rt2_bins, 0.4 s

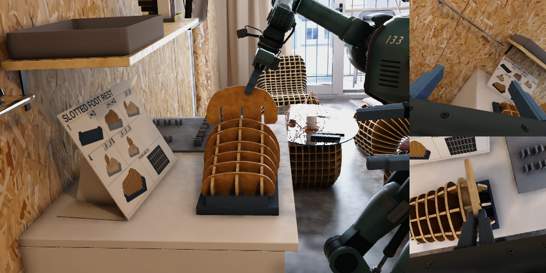R 447 -135 246, 42 -8 -90, -19 -98 0, 6. L 354 508 297, 97 -23 -7, -19 -92 35, 110. Base. Camera 646 1229 546, -4 -95 -30, -100 6 -5

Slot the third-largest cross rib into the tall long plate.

0 128 127 92 128 130 128 255 128 128 128 128 128 128 0 128 128 128
